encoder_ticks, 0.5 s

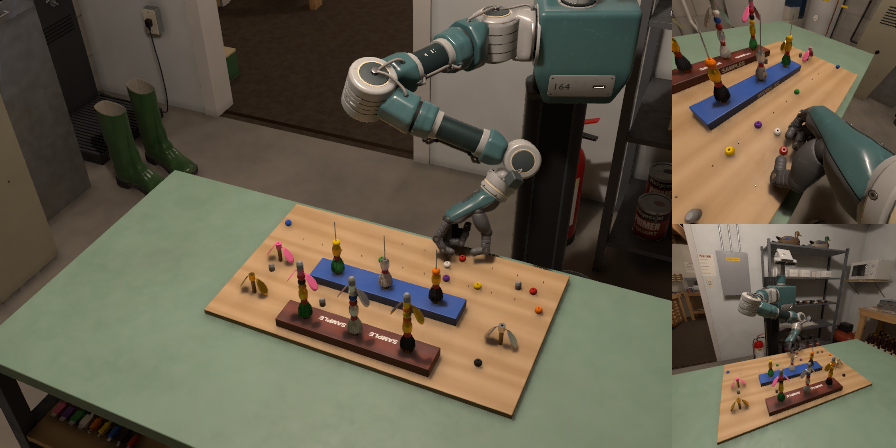R joints 92 49 -115 128 -132 106 2, 466 -222 23, 46 0 -89, 0 -100 0, 16, tips 17 25 106, 17 69 108, 7 43 74, -9 40 66, -22 39 60. Torso joints 622. Base. Camera 1659 -247 1054, -77 -14 -62, -13 99 -6
3094,2603,736,3504,545,3253,2068,16,17,25,106,17,69,108,7,43,74,-9,40,66,-22,39,60,622,0,0,2048

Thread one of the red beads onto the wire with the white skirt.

3077,2599,728,3495,528,3244,2075,9,17,30,106,18,64,108,7,43,74,-9,40,66,-21,39,59,622,0,0,2048
